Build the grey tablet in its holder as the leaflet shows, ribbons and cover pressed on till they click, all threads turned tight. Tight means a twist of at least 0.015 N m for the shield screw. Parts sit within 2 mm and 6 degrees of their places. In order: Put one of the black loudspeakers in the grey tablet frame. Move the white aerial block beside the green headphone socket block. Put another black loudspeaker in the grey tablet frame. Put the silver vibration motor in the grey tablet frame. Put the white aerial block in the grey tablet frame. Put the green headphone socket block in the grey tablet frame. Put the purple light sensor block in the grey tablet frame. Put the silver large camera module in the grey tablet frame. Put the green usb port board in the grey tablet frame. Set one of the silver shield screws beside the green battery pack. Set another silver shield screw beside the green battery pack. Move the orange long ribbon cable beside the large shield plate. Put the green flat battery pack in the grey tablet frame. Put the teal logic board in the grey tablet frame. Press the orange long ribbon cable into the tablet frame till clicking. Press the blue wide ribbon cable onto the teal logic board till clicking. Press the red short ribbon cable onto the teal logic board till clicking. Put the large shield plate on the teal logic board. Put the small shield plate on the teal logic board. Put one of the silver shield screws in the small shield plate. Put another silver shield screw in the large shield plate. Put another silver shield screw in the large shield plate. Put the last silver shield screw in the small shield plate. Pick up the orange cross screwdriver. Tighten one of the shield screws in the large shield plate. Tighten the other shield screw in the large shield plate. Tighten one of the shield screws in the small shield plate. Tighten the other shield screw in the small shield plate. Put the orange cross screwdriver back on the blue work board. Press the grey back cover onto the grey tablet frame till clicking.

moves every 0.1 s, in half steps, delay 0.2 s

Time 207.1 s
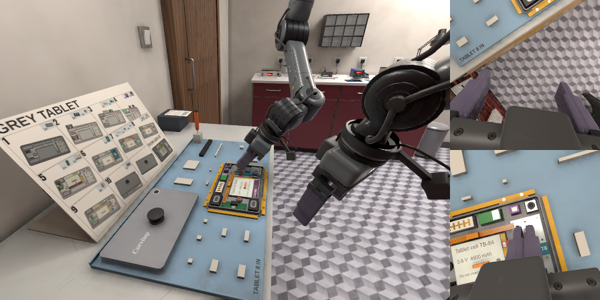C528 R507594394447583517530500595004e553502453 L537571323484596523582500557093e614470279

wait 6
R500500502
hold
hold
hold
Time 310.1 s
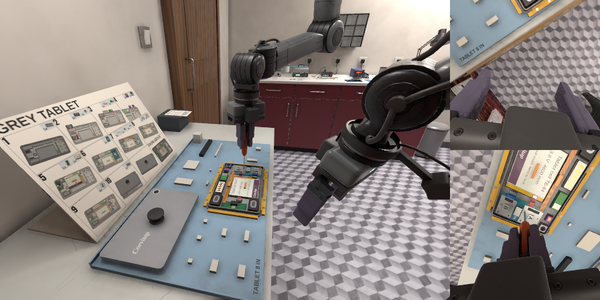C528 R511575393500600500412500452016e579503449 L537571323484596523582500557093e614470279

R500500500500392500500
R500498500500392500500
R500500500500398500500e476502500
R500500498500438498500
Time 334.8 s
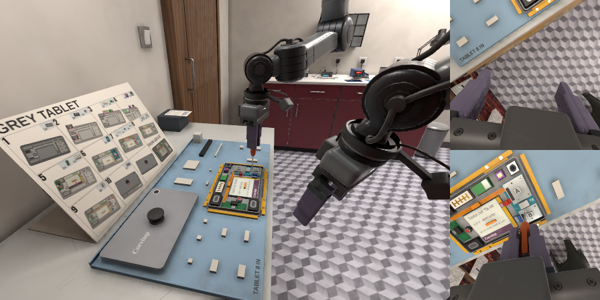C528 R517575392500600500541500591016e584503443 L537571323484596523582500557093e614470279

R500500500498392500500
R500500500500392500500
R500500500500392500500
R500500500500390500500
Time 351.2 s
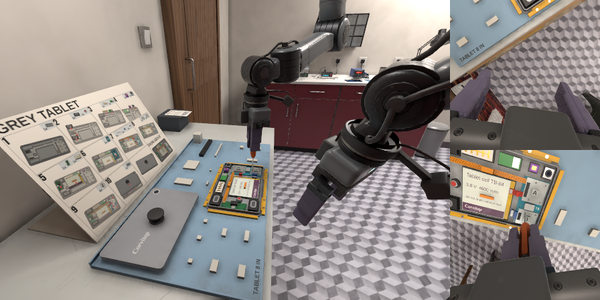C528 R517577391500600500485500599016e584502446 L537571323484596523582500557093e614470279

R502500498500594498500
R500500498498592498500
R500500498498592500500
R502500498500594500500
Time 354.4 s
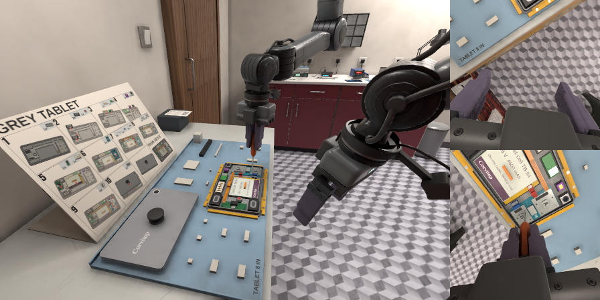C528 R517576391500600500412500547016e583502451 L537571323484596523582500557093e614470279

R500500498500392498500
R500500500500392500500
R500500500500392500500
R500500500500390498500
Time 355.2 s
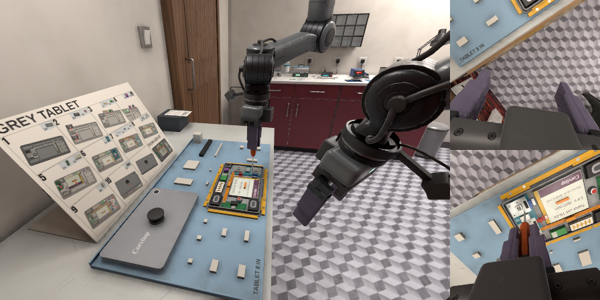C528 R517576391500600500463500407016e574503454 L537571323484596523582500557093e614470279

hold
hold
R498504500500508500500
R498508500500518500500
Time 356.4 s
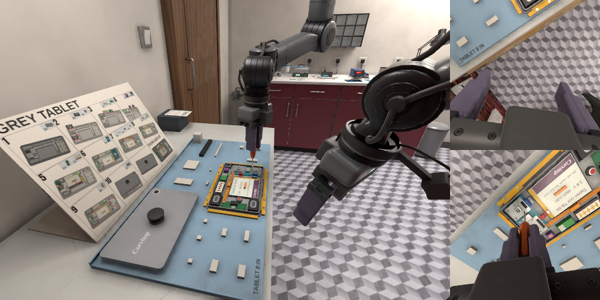C528 R517577391500600501425500434016e576502454 L537571323484596523582500557093e614470279

R500502498500598500500
R500502498500596498500
R500502498498596500500
R502502498498596500500
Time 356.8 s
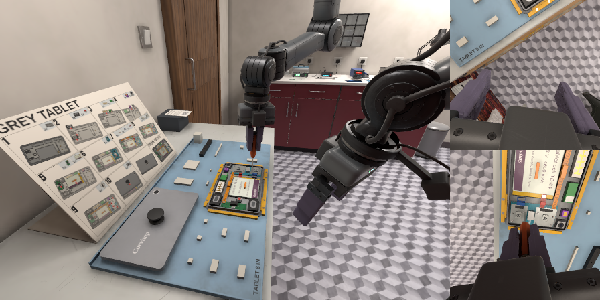C528 R517577392500600500400500501016e580502453 L537571323484596523582500557093e614470279

R502502498500596500500
R500502498500596500500
R500502498500596500500e509502471
R500502500498596500500
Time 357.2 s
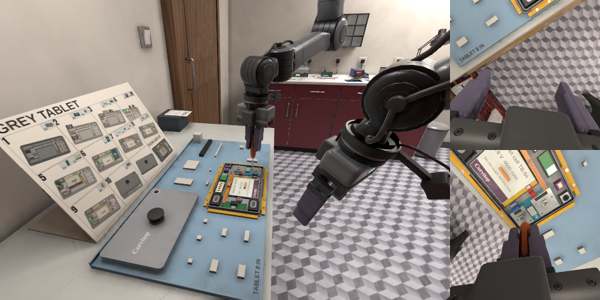C528 R517577391500600500426500568016e583502450 L537571323484596523582500557093e614470279

R500502498498596500500
R500502498498594500500
R500502498500582500500
R500502498500566500500
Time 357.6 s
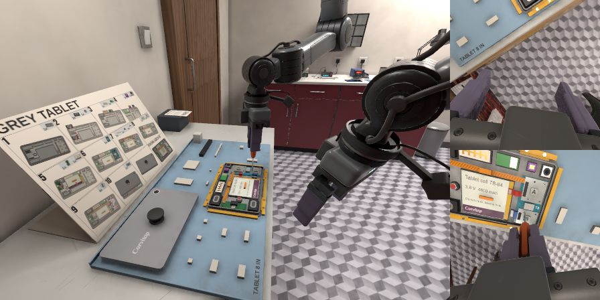C528 R517577392500600500490500600016e584502444 L537571323484596523582500557093e614470279

R500502500498538500500
hold
hold
hold
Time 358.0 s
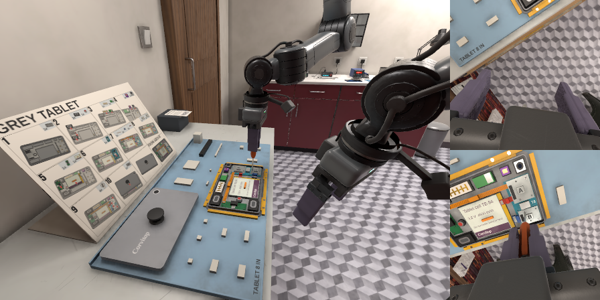C528 R517577391500600500538500593016e585503439 L537571323484596523582500557093e614470279

R500502498500472500500
R502502498500444500500
R502502498500434500500
R502502496500440500500
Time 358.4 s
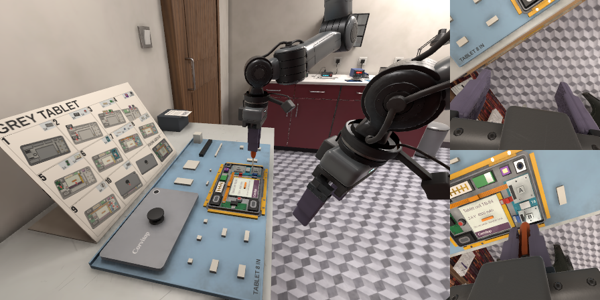C528 R517577391500600500531500595016e585502440 L537571323484596523582500557093e614470279

R502502498500478500500
R502502498500516500500
R502502498500518500500
hold
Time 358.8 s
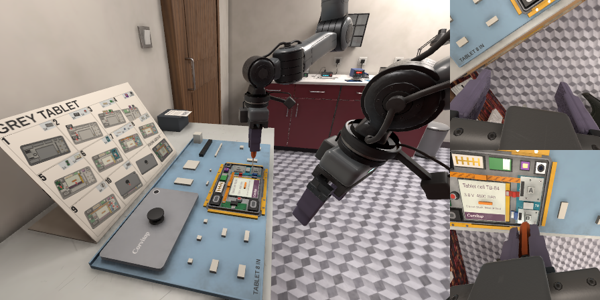C528 R517577391500600500497500600016e584502444 L537571323484596523582500557093e614470279

hold
R502502498498474498500
R502502498498448498500
R502504498500438500500
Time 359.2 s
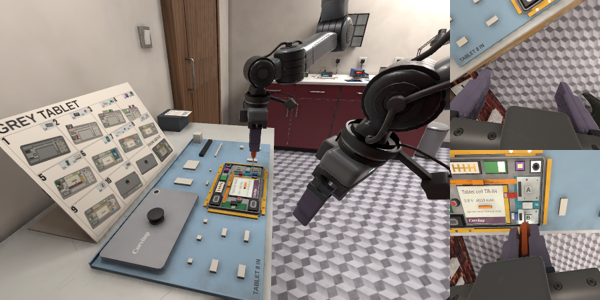C528 R517577391500600500505500600016e584502444 L537571323484596523582500557093e614470279

R502504496500444500500
R500500498498480500500
R500500498498516500500
R500500496500520500500
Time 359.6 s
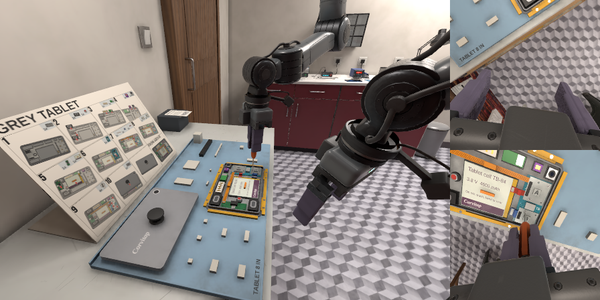C528 R518577391500600501466499594016e584502447 L537571323484596523582500557093e614470279

hold
hold
hold
R500500498498518500509
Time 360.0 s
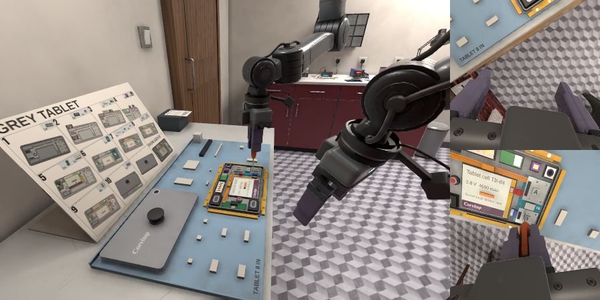C528 R518577391500600501474499597016e583502446 L537571323484596523582500557093e614470279

R500502498498542500500
R502502498498564500500
R500502498498580500500
R500502498498588500500
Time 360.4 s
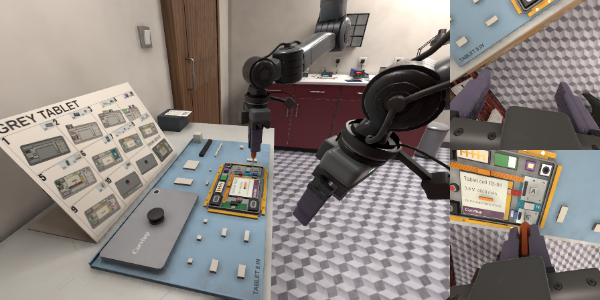C528 R518577391500600501489499599016e584502445 L537571323484596523582500557093e614470279

R502502498498590500500
R502502498498590500500
R502500498498590500500
R500500498500592500500
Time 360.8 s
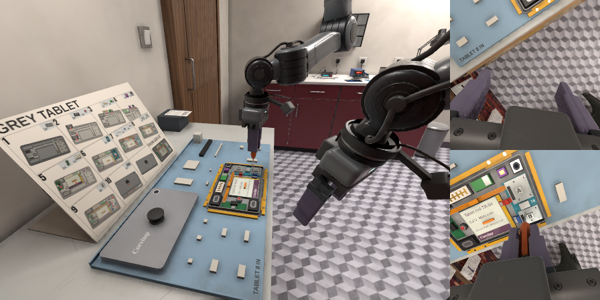C528 R517578391500600500550500586016e585502438 L537571323484596523582500557093e614470279

R500500498500590500500
R500500500500578500500
R502500500498562500500
R502500502500536500500
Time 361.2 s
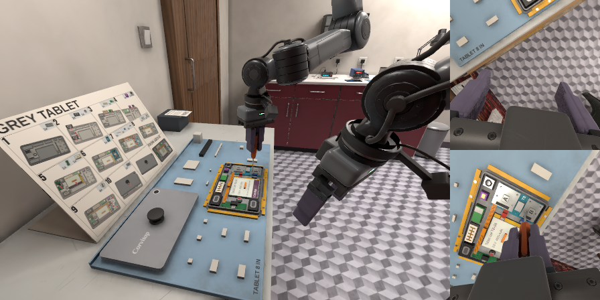C528 R517578391500600500593500535016e588501425 L537571323484596523582500557093e614470279

R502500502500512500509
hold
hold
hold
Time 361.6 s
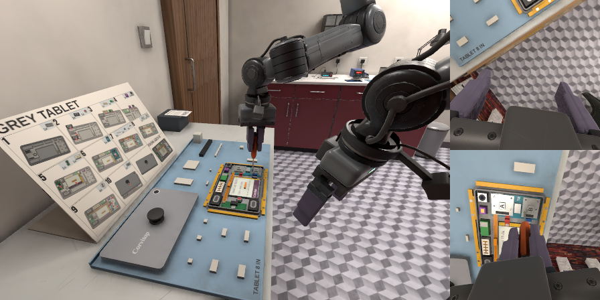C528 R517578391499600499600501507017e590499418 L537571323484596523582500557093e614470279

hold
hold
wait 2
R500500500502532500500e495500494
R500500500502566500500e495500494
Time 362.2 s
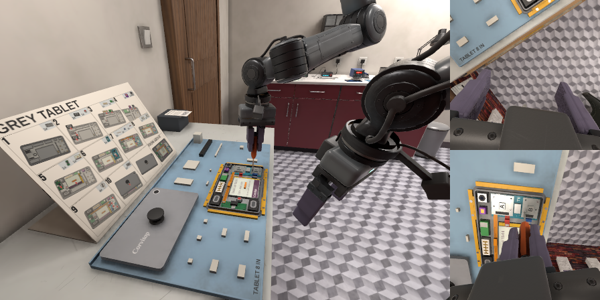C528 R518578391500600499600500507017e591499418 L537571323484596523582500557093e614470279

R502500500500578500500e498500496
R502500502500566500500e497504510
R502498502500502498500e486512545
R500494502500432498500e477518574
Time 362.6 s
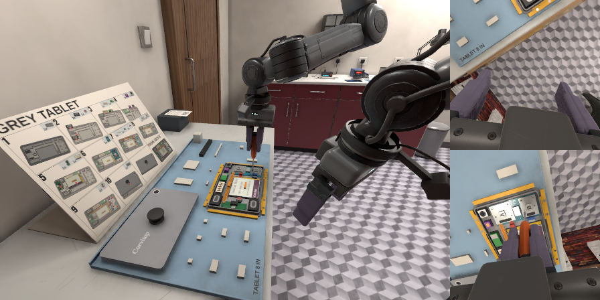C528 R517577391499600500593501462017e590499417 L537571323484596523582500557093e614470279

R500492502500402498500
R502490500500396500500
R504490502500396500500
R509494505500398498500
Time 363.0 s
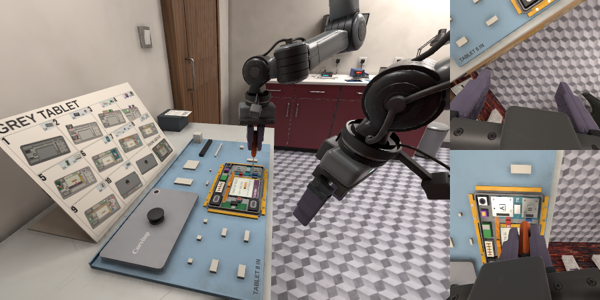C528 R518576391500600500600500510017e586502430 L537571323484596523582500557093e614470279

R511496507498398498500
R511498507498398500500
R513500509498398500500
R511500509500398500500
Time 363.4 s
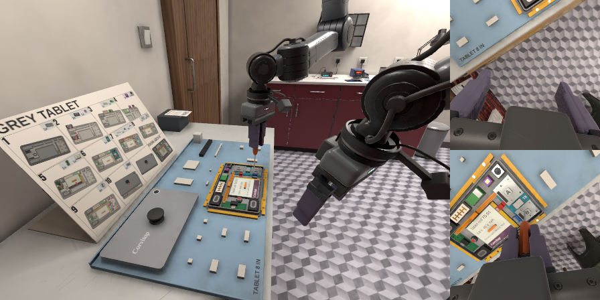C528 R520575392500600500563500578017e585502444 L537571323484596523582500557093e614470279

R511498509500398500500
R511498509500398500500
R511500507500398500500
R509502505500398498500
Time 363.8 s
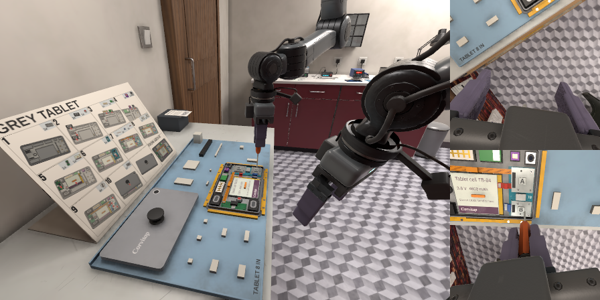C528 R522575395500600500489500599017e587501452 L537571323484596523582500557093e614470279

R504502504500398498500
R504504504500406500500
R502502502498442500500
hold
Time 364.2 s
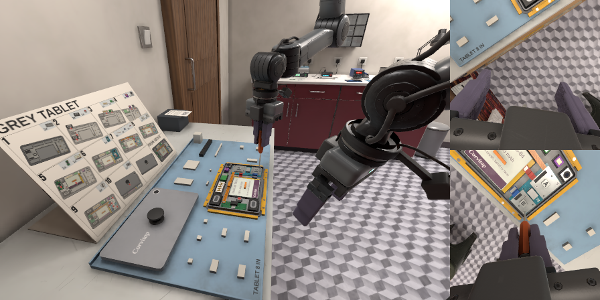C528 R524575396500600501422500563017e587499456 L537571323484596523582500557093e614470279

R502500498500498500500
hold
hold
R500500500500470500508
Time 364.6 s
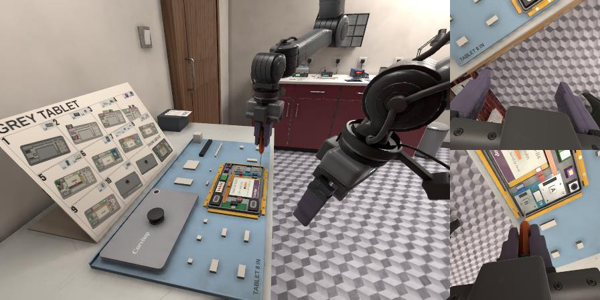C528 R524575396500600500413500549017e587499457 L537571323484596523582500557093e614470279

R502500500500438500500
R500500504500428500500
R500500504500432498500
R500500502500458498500
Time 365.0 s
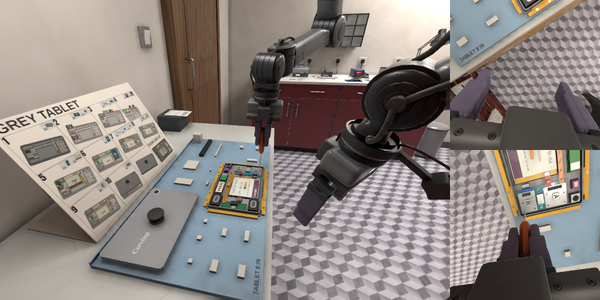C528 R524575396500600500402500520017e586499459 L537571323484596523582500557093e614470279

hold
hold
R500500500500500500500
hold
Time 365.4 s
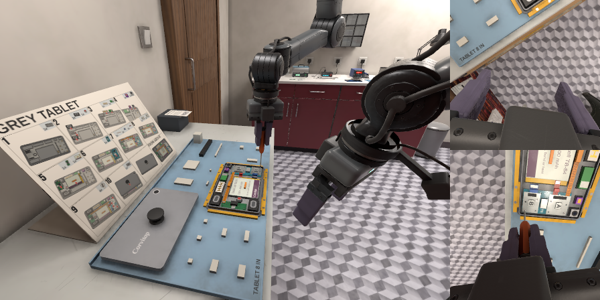C528 R524576396501600500400501495017e585499459 L537571323484596523582500557093e614470279

hold
R500504498500494500500
R500508498500492500500
R500508500500512500500
R502506500500538500500
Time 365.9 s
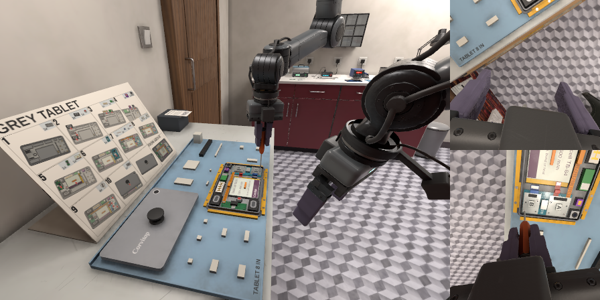C528 R524576396501600500400501492017e584500459 L537571323484596523582500557093e614470279

R502504498500566500500
R502504498500588500500
R502504498498598500500
R502504498498598500500
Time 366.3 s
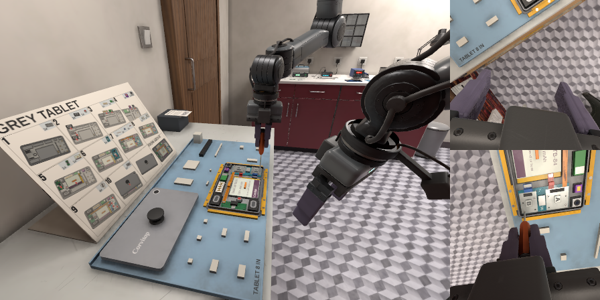C528 R524577396500600500404500528017e585499458 L537571323484596523582500557093e614470279

R502504498500598500500
R500504498500598500500
R500504498500600500500
R500504498500600500500
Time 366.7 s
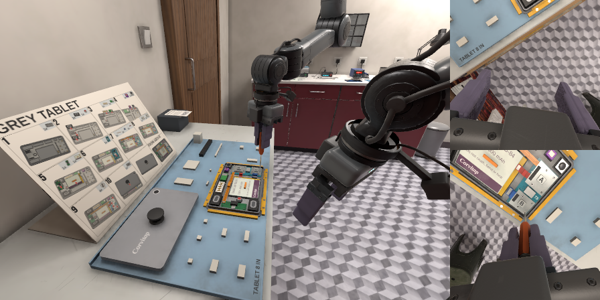C528 R524577396500600500448500585017e588499456 L537571323484596523582500557093e614470279

R500504498498598500500
R500504498498598500500
R502504498500600500500
R500502500500598500500
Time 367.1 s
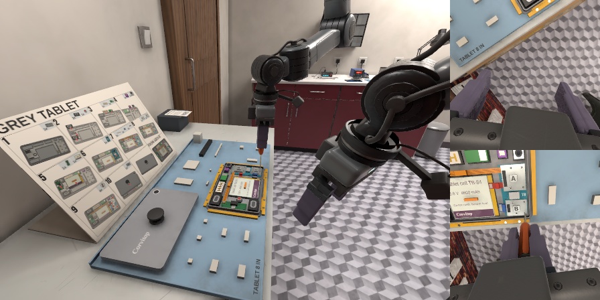C528 R524577396500600500520500598017e590500451 L537571323484596523582500557093e614470279

R500502500498598500500
R502502498498596500500
R502502498500584500500
R500502498500566500500
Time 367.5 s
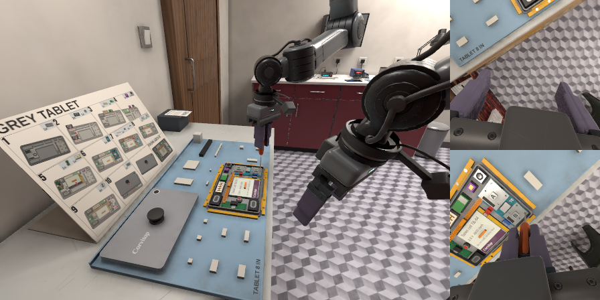C528 R524577396500600500581500558017e592500443 L537571323484596523582500557093e614470279

R500502498500538500500
R500502498498514500500
hold
hold
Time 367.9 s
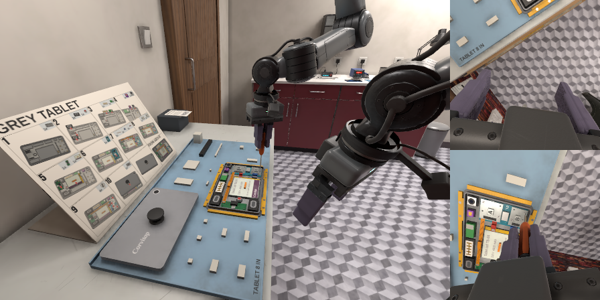C528 R524577396500600501598500522017e593500434 L537571323484596523582500557093e614470279

R500494498500480502500
R500488498500456500500
R498490500500426500500
R496498500500402500500
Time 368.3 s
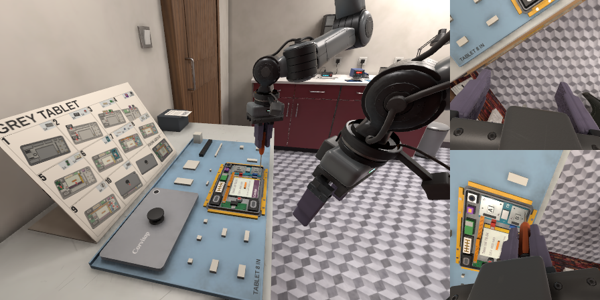C528 R524576396500600500595500532017e594500435 L537571323484596523582500557093e614470279

R500500500498394500500
R500498498498392498500
R500500498500392500500
R498500498500392500500
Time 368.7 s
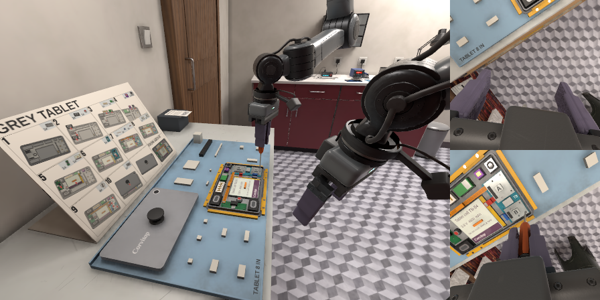C528 R524576396500600500549500587017e590500446 L537571323484596523582500557093e614470279

R500500498500392500500
R500498498498390500500
R500500500498392498500
R502500500500392498500
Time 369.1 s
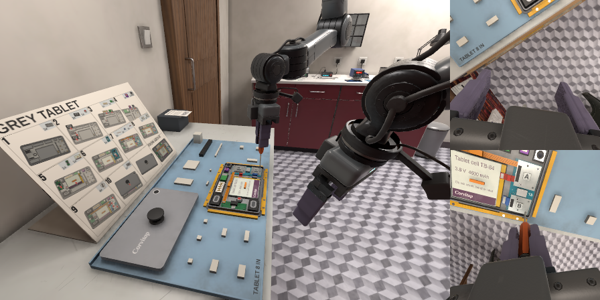C528 R524576395500600500468500595017e588500454 L537571323484596523582500557093e614470279

R502500500500392500500
R500500500500392500500
R502500498500392500500
R502500498500392500500
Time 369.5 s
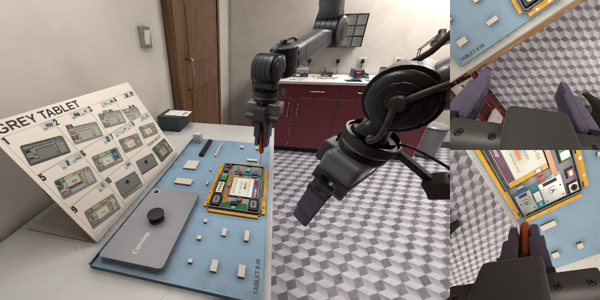C528 R524576395500600500408500540017e587499457 L537571323484596523582500557093e614470279

R502500502500392500500
R502500502500390498500
R500500500500390498500
R500500500500392500500
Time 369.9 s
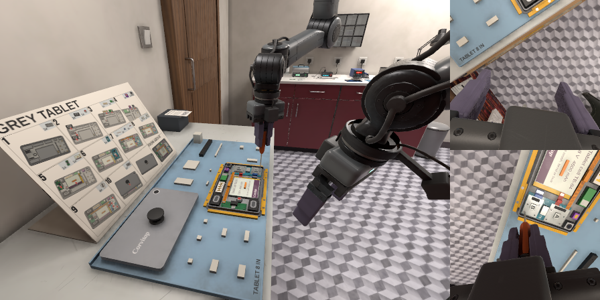C528 R524576395500600500409500458017e582500460 L537571323484596523582500557093e614470279

R500500502500392500500
R500500502500392498500
R500500500500392498500
R500500502500400500500
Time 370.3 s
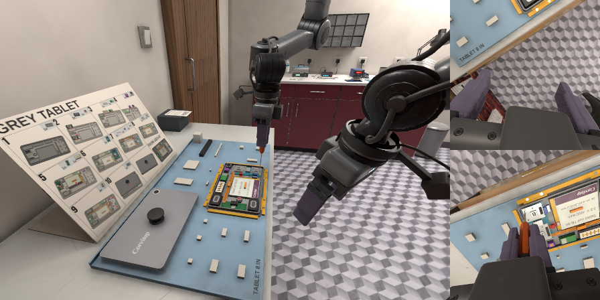C528 R524576396499600500470500405017e574500462 L537571323484596523582500557093e614470279

R500502504500438500500e467496509
R502502502500480498500
R504500498
R500498498500500500500
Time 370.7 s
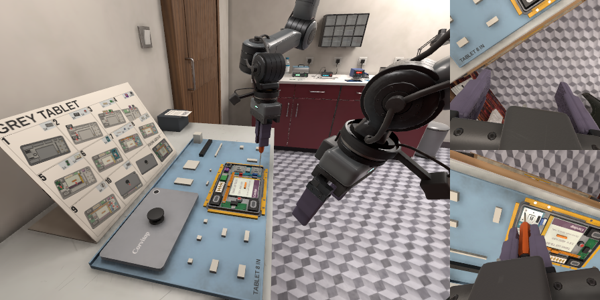C528 R524576396500600500528500404017e563500465 L537571323484596523582500557093e614470279

R498500500
R500502500500502500500
R500504500500510500500
R498506498500520500500
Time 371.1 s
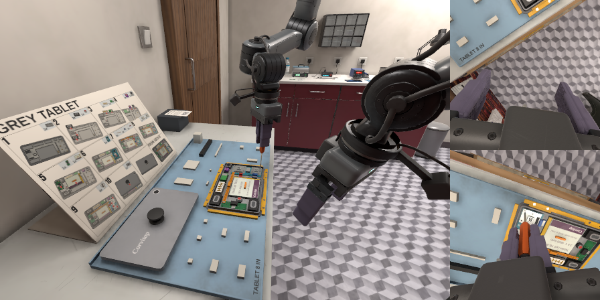C528 R524576396500600500529500404017e564500464 L537571323484596523582500557093e614470279

R498508498500532500500
R500506498500546500500
R502504500500568500500
R502504500500588500500
